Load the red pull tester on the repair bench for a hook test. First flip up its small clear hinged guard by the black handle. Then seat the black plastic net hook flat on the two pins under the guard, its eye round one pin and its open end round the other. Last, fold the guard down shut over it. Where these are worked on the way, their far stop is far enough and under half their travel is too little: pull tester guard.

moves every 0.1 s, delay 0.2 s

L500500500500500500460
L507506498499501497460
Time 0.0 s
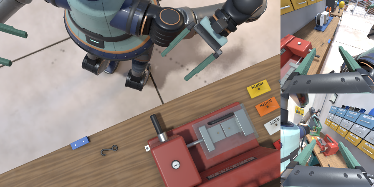C584 R422663298596507474477466409080e353726334 L523677290434550445430484569080e589709347

L517515494498502494460
L528522490497503490460
L536528488496505487468
L541531488495505485500
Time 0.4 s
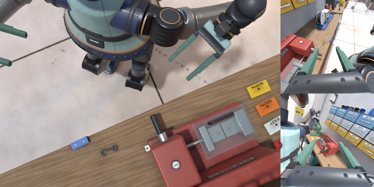C584 R422663298596507474477466409080e353726334 L528681288435553445430489571056e588712347

L543532488495505484500
L544532487495505484500
L543532486495505484500
L541533485495504484500
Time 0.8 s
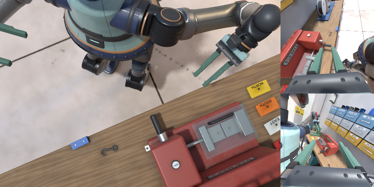C584 R422663299596507473477466409080e353726334 L546695283444563446437509577028e585720348

L539535484495504484500
L536536482495505484500
L534538479495505484500e494506509
L530538479495504484500
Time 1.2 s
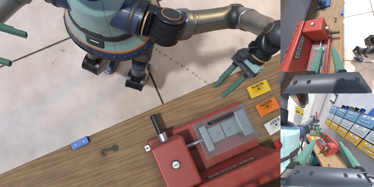C584 R422663299596507473477466409080e353726334 L561708278453569445445526580028e583727348

L525536480495504485500
L518530481496503488500
L511521486498502491500
L505511493499501495500
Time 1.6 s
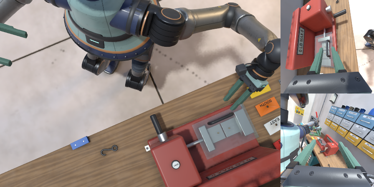C584 R422663299596507473477466409080e353726334 L575727268466575444461543581028e580731351

L502504498499500498500
hold
hold
hold
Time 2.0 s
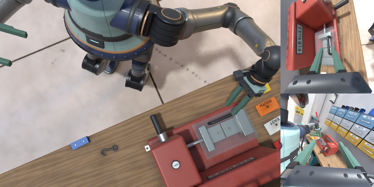C584 R422663298596507474477466409080e353726334 L578731265470577443465547581028e579732351

L497508495
L495517490e495508498
L493523487e494510498
L492524486e495509499
L493521487e497505500
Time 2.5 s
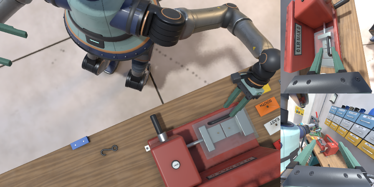C584 R422663299596507474477466409080e353726334 L576735263470577443465547581028e578734351

L495516489e500499503
L497510493e501497503
L498505496500500500472
L499502498
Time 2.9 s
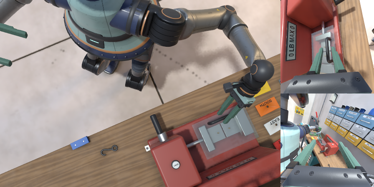C584 R422663298596507474477466409080e353726334 L574744258470577443465547581028e577736351

L499501499
hold
hold
hold
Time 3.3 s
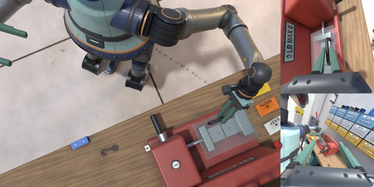C584 R422663299596507474477466409080e353726334 L573746257470577443465547581012e577735351

hold
L501492497501500501500
L502484494502500502500
L505477490503500501500
L507474486503499501500
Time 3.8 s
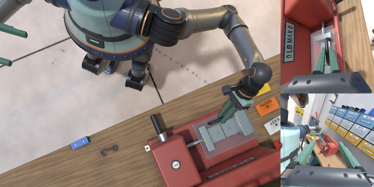C584 R422663299596507474477466409080e353726334 L573745256470577444465545582012e578734350

L509474481503499501500e516481472
L510476478503499501500e514482469
L512479475503498501500e512481469
L513481474503498501500
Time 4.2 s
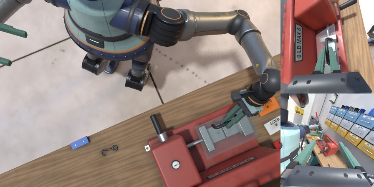C584 R422663299596507474477466409080e353726334 L575734252467580450465539585012e585726340

L514485472504498501500
L515488471504498501500
L514492472503498501500
L513495475503498501500
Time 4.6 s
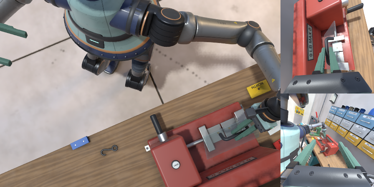C584 R422663299596507473477466409080e353726334 L579725241464582455464532588012e590716326

L511497481
L508499488501498499518
L505500494500498499500
hold
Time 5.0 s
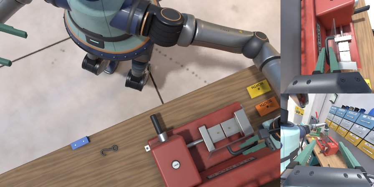C584 R422663298596507473477466409080e353726334 L584723231462583460463526589012e591708315

hold
hold
hold
L501497499
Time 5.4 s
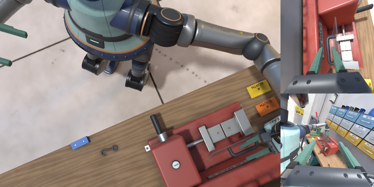C584 R422663298596507473477466409080e353726334 L585723229463584460462526589030e591707314

L502495497
L504495493
L505496490
L505497488
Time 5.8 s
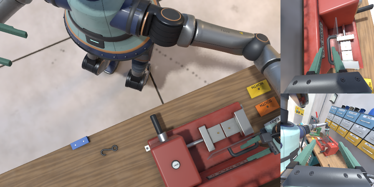C584 R422663299596507474477466409080e353726334 L586722229463584459462526589030e591706313

L505499488500499500500
L504500490
L503500494
L502500497
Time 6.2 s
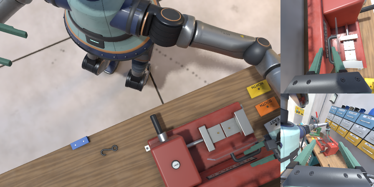C584 R422663298596507474477466409080e353726334 L588721224463584460461526588030e590703309

hold
L500500500
hold
L499498500
L498487500
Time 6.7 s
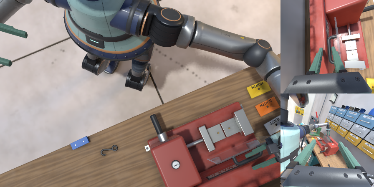C584 R422663298596507474477466409080e353726334 L589721222463584459461526588030e590702307

L494476500
L483473500501498501500
L471475500501496501514
L459481500502495501500
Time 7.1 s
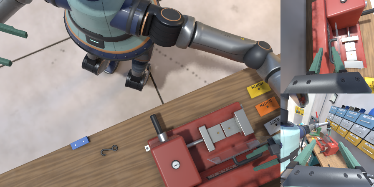C584 R422663298596507474477466409080e353726334 L587715222463584459461526588030e589701305

L451489500502494502500
L448494500502494503500
L446497500503494503500
L447500500503494503500
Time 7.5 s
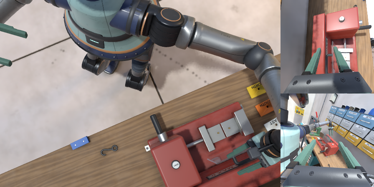C584 R422663298596507474477466409080e353726334 L571707222465584458454523586044e589699304

L447503501502494503500
L448505502502494503500
L448507502503494502500
L448510501503494502500
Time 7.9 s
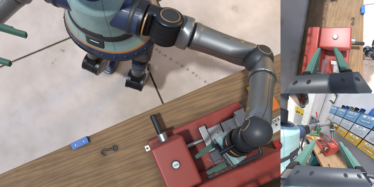C584 R422663298596507474477466409080e353726334 L547706222466584458445519581044e588697301

L449513502503494503500
L450516503502493503500
Re500499500 L451519503502493503500e489488482
L453522503503494503500
